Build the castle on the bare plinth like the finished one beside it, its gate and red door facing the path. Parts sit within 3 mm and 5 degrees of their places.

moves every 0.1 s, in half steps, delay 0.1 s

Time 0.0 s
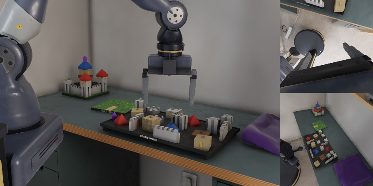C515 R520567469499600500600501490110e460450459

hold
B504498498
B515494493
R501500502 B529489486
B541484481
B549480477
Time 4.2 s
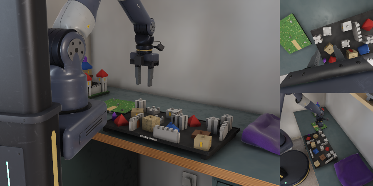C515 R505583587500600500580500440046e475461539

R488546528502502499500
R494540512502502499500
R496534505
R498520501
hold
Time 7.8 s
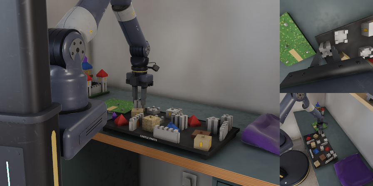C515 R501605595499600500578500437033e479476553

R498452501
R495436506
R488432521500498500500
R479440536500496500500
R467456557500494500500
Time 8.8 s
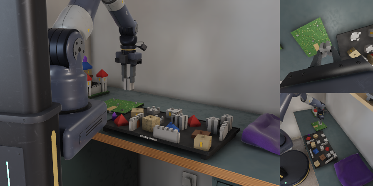C515 R487585618500600499582500443033e467473556

R444502592500490500500
R446508591500492500500
R452522582503492501500
R457536571503492501500
R471542547
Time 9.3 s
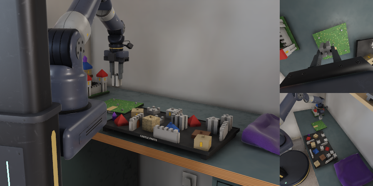C515 R473588643500600499587500451033e459489569

R484542526
R494538512
R496532505500498500500
R500518500
R502504499
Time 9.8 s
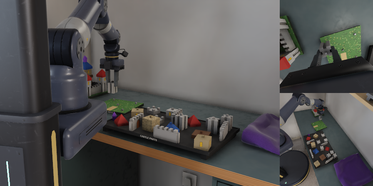C515 R468599650500600499588500453033e457502575

hold
hold
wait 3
R505512497
R508524494502500499500
R508524494
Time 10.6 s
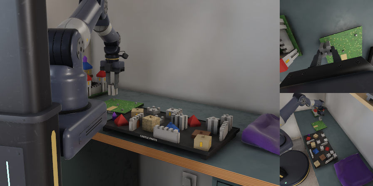C515 R469602650500600499588500453033e457503576

R504516495
R501514497
R499516498
R500514500
R502510499
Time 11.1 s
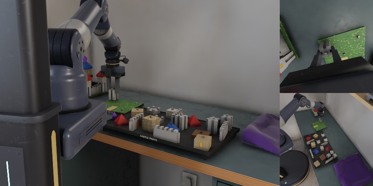C515 R469607650500600500588500453033e458506576

R501504497501500502500
R501500497
hold
hold
R502498499500500500510
hold
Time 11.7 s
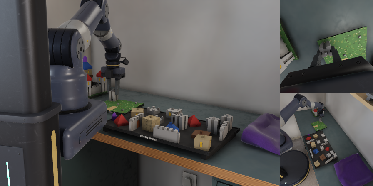C515 R470608650500600500588500453033e458507577

hold
R499498498
R499490498
R501476497
R501454497
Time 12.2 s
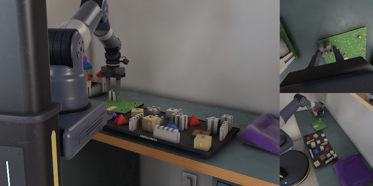C515 R469607650500600500588500453043e458507577

R502434496
R506426488500496500503
R515428475500492500500
R526438460500488500500
R539450441500482500500
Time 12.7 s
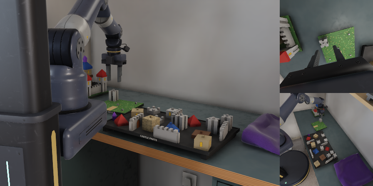C515 R472590646500600500590500456046e458495572

R548468425500474500500
R555484418500470500500
R557494414497470499500
R558496411497470499500
R556498412500470500500
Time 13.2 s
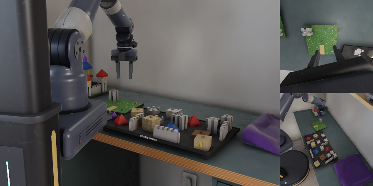C515 R485584626500600500598500480046e465478560

R558498411500470500500
R559498410499470498500
R559498410499470498500
R558498411500470500500
R558498411500468500500
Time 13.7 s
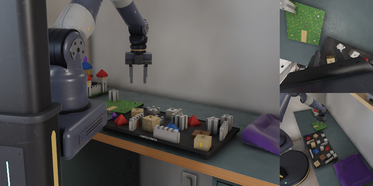C515 R501584603500600500600500508046e473468548

R558498411499468498500
R558498411499470498500
R559496413499470498500
R558498411497470499500
R556498412498470501500
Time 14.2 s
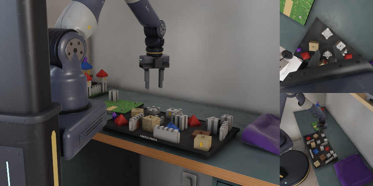C515 R517583579500600500593500536046e481462536

R557498414500470500500
R558500411499468498500
R556504412499468498500
R554514419499472498500
R548528428499476498500
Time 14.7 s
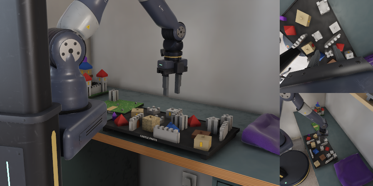C515 R532584556499600500579500561046e489460525

R535538444500480500500
R522540465500488500500
R510538483499494498500
R504536492
R502526496
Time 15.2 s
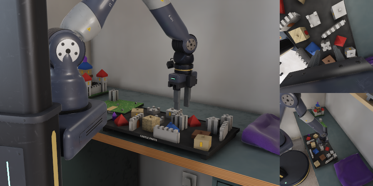C515 R539594545500600500570500571046e498465521

R502512499500500500500
hold
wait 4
R497500499
hold
R498498501
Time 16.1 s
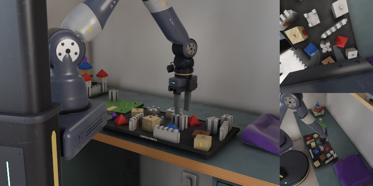C515 R540597545500600500570500571046e500467522

hold
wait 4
R497508499
R496520501
R497530499
R499532498
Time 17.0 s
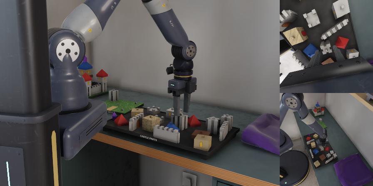C515 R539600545500600500570501571046e501468523

R499528498
R497520499
R500510500
hold
hold
